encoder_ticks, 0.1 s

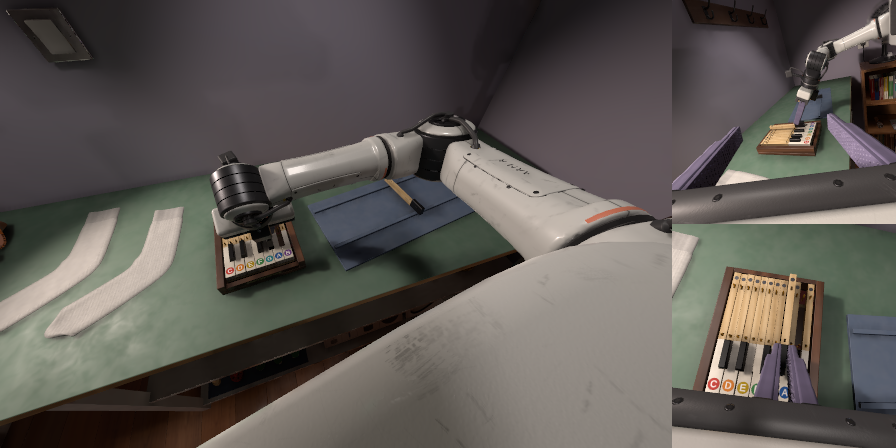R joints 80 19 -89 105 -129 91 91, 513 -37 81, 49 -5 -87, -10 -99 0, 10. L joints 4 51 26 92 -50 92 -72, 420 336 261, 30 -95 -12, -95 -28 -13, 128. Torso joints 337. Base. Head -27 50. Camera 139 -35 501, 57 -29 -77, -45 -89 0
2957,2261,1034,3239,577,3084,3087,10,2099,2629,2349,3092,1483,3096,1228,128,337,0,0,2048,1741,2617

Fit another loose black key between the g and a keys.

2951,2261,1025,3236,567,3075,3091,0,2098,2628,2348,3091,1482,3097,1226,128,338,0,0,2048,1742,2617
